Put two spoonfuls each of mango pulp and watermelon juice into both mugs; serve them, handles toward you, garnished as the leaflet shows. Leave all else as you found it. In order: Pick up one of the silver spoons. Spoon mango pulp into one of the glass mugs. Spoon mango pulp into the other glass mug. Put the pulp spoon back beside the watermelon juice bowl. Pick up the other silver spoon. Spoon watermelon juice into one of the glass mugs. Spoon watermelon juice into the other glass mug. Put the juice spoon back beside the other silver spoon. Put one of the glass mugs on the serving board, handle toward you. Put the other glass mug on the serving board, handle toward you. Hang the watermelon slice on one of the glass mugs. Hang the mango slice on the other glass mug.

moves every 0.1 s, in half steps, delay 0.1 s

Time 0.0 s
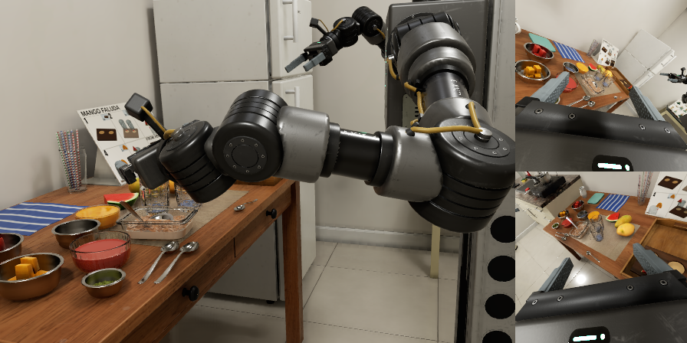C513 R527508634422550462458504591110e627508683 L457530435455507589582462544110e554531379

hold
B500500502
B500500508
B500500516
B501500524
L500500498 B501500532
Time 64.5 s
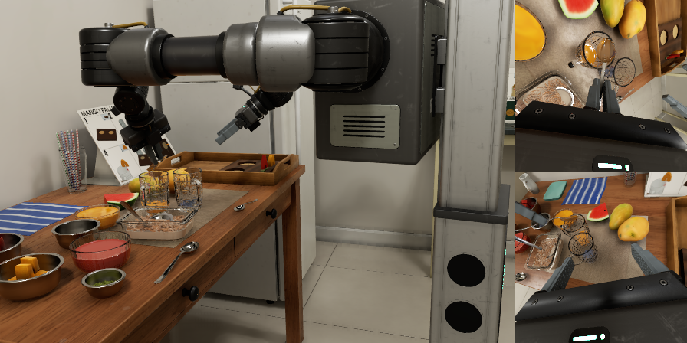C513 R467554598420560497496500600104e571509641 L430561559505583555579463549007e436495460

L483518486520524564500
L459512472515522551500
L434504456507520532500
L413498443501518515500
L406496437497516503500
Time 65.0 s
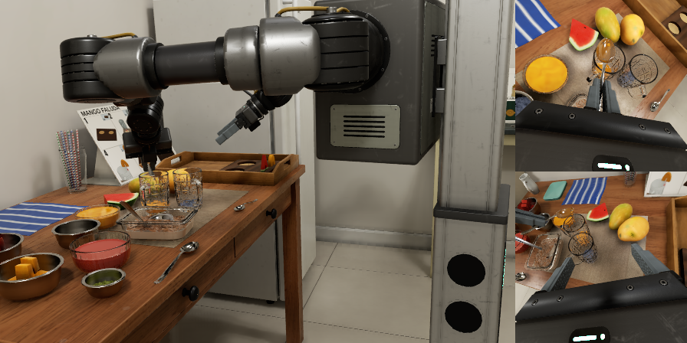C513 R467554598420560497496500600104e571509641 L423564553481572567596498529007e433500445

L404494435496514499500
L404494435494512499500
L412508438486510499500
L421528444474510496500
L446550461461508493500
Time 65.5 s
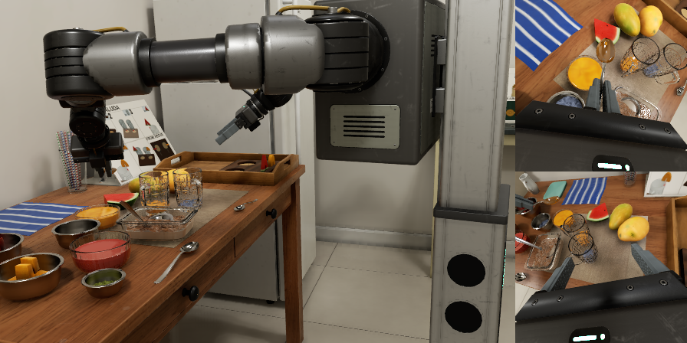C513 R467554597420560497496500600104e571509641 L399564537488575565599500517007e432497436

L472566477450504493500
L494570492452500495500
L500566500462498497500
L501558504478498499500
L500554508494500501500
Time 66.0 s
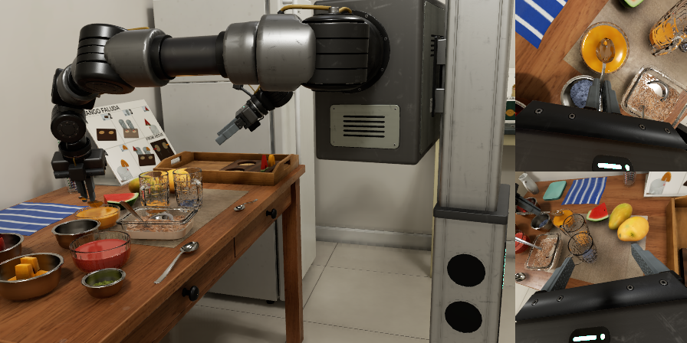C513 R467554598420560497496500600104e571509641 L392578531495593536599500513007e436496461

L499546514508500502500
L497536520520500503500
L498520518528500504500
L501504506532500503500
L500492498540500505500
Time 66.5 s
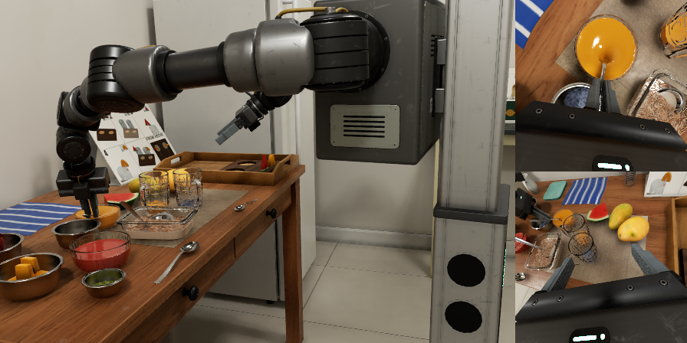C513 R467554598420560497496500600104e571509641 L391589535494590542599500514007e437505462

L501486494548500507500
L501484496548500507500
L500484498540500505500
L500488500526500502500
hold
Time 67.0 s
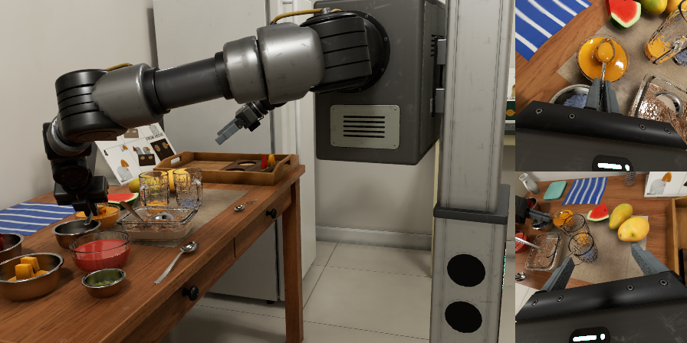C513 R467554597420560497496500600104e571509641 L391586534490570570599501514007e433514438

L501498502504500501500
hold
hold
hold
hold
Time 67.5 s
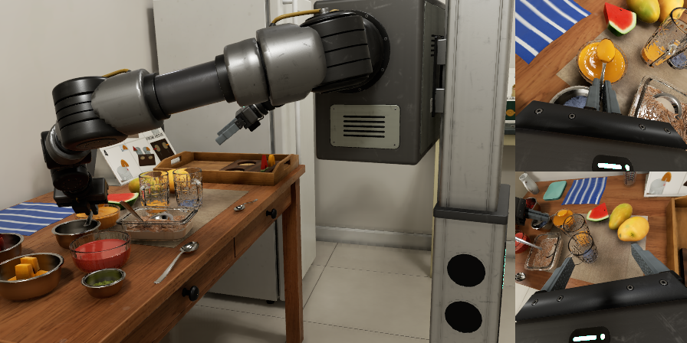C513 R467554598420560497496500600104e571509641 L392586535489567574599501514007e434516435

hold
hold
hold
hold
hold
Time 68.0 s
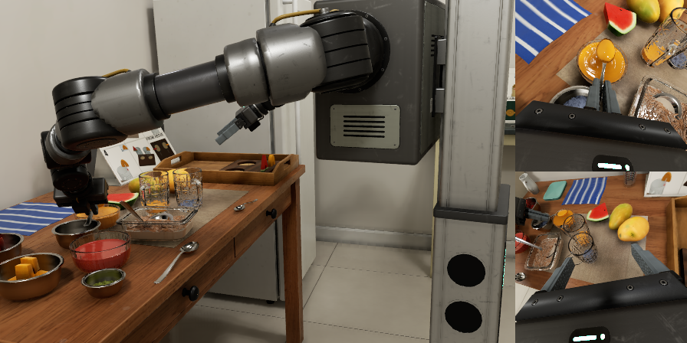C513 R467554598420560497496500600104e571509641 L392586535489567574599501514007e434516435

hold
hold
hold
hold
hold
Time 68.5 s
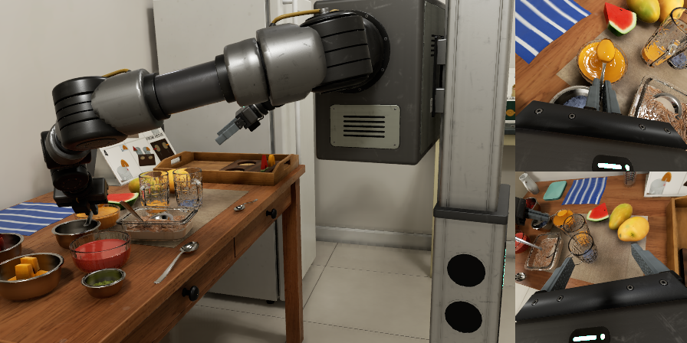C513 R467554598420560497496500600104e571509641 L391586535489567574599501514007e434516435

hold
hold
hold
hold
hold
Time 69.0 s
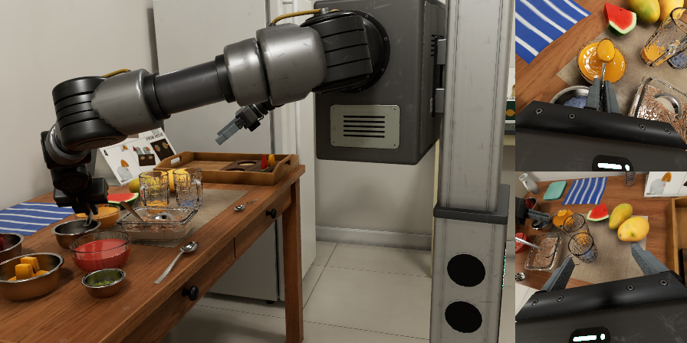C513 R467554598420560497496500600104e571509641 L391586535489567574599501514007e434516435

hold
hold
hold
hold
hold
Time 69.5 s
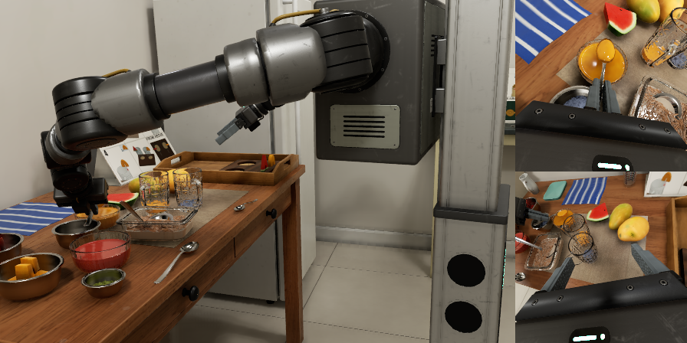C513 R467554598420560497496500600104e571509641 L392586535489567574599501514007e434516435

hold
hold
hold
hold
hold
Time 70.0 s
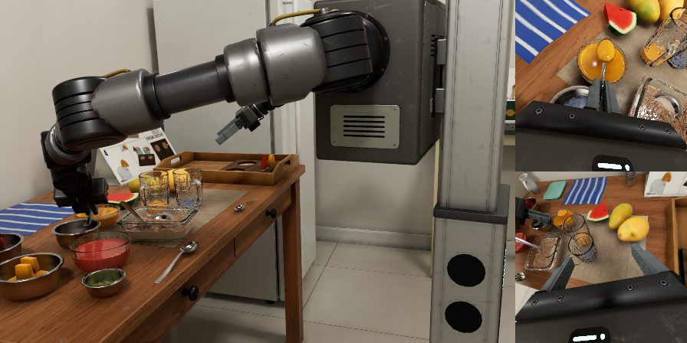C513 R467554598420560497496500600104e571509641 L391586535489567574599501514007e434516435

hold
hold
hold
L500496500
L500478500
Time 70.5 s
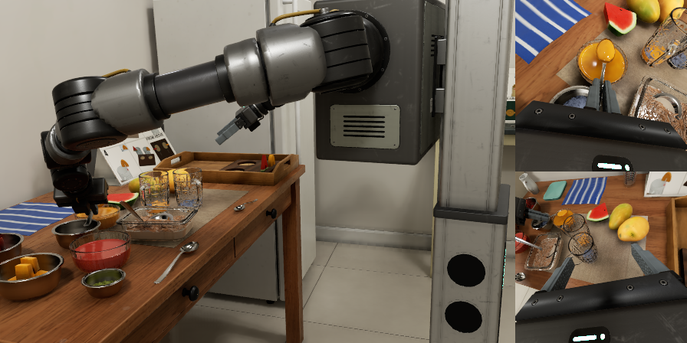C513 R467554598420560497496500600104e571509641 L391586535489567574599501514007e434516435

L500456500
L504428501
L512414503
L534414514498498500500
L558430524498496500500e494452492
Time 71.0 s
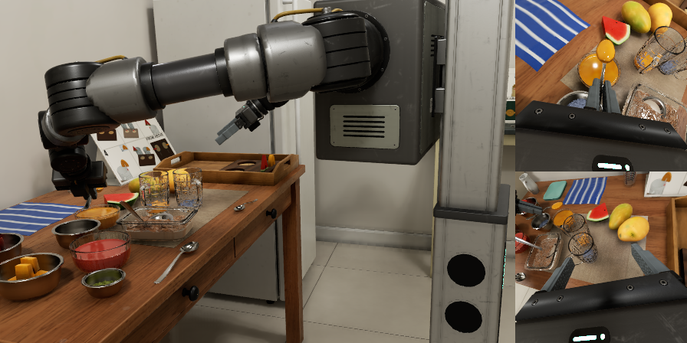C513 R467554598420560497496500600104e571509641 L392576535489566574599501514007e433508432

L580458535500494500500
L591484540500492500500
L599500544500492498500
L599502544500494498500
L599504544500494500500
